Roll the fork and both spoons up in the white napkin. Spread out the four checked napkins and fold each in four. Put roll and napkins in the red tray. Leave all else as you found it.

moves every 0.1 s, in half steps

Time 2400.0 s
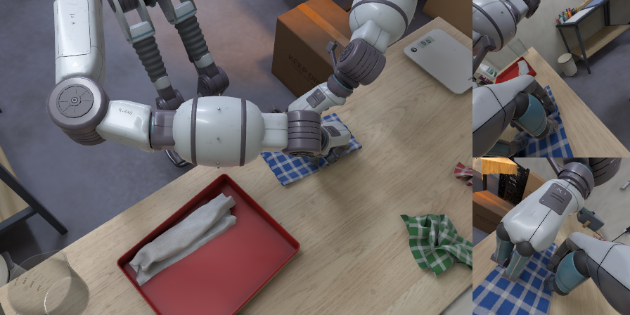C561 R552733381500600499587500550017t521538654i530574655m506575654e420672371 L539733402500600500586500550016t521462653i530423654m506427654e605658514

Rt500507499i500495500m500496500 Lt500496500i500504500m500505500
R502508500t500506500i500494500m500496501 Lt500496500i500504500m500505500
Rt500504500i500494500m500496500 Lt500495500i500504500m500505500
Rt500504500i500494500m500495500 Lt500495500i500504500m500505500
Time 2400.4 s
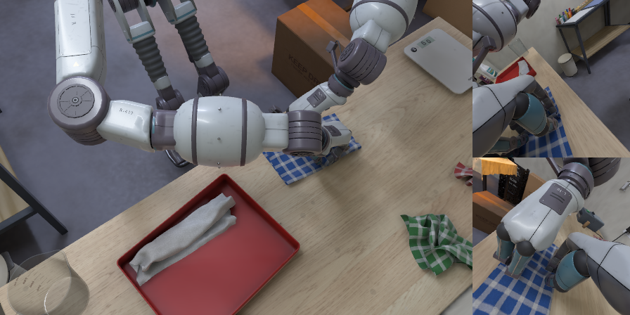C561 R553733381500600500587500550003t521545654i530567655m506570655e421672371 L540733402500600500586500550006t521458654i529429654m506434655e605658514

Rt500505500i500494500m500494500 L500506498t500494500i500504500m500505500
Rt500506500i500494499 Lt500493499i500504500m500505499
R498510498t500502499i500497499m500494499 Lt500493499i500505500
Rt500505499i500494499m500498499 L502508500t500492499i500505500m500503499
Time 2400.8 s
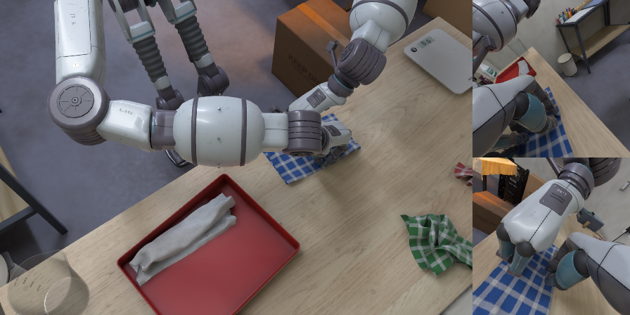C561 R553733381500600500587500550001t521544654i530566656m506566655e420672371 L540733402500600500586500550000t521455654i529433655m506437655e605658514

R498510498t502518494i499486495m500494497 Lt500498500i500506500
Rt503530489i499478491m500491495 L502508500t500497499m500502499
Rt505539483i498474488m501487493 Lt502484495i500510496m501507497
Lt503471489i499517492m501511495
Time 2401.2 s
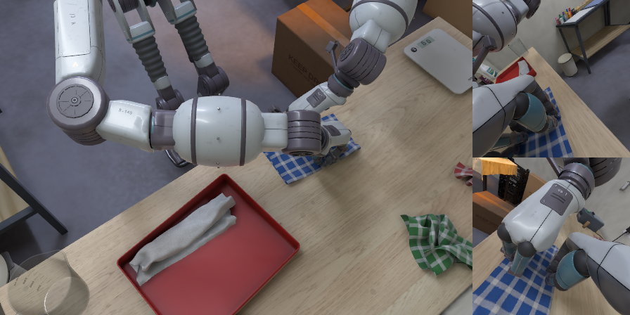C561 R552733381500600500587500550000t521545654i529563655m506566655e420672371 L539732402500600500586500550000t521455654i530435655m506437655e605658514

L502506500t505461483i499523488m502514493
R500508498 Li499523489
L502508500
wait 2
L500508502
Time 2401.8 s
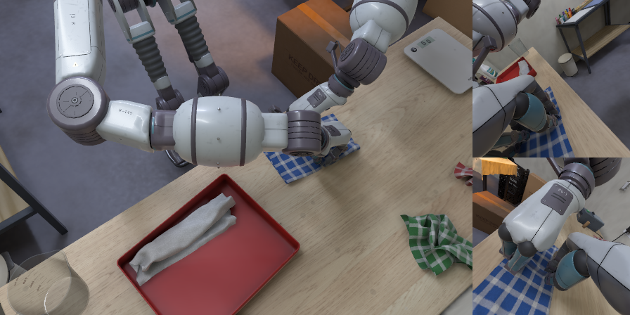C561 R553733381500600500587500550000t522545654i531563655m506566655e420672371 L540732401500600500586500550000t522454654i530435655m510437656e605658514

hold
hold
R500510498
hold
R500508498
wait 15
R500502498 L500500502
R500496498 L502494502
R498486498 L502486500
R498478498 L500478500
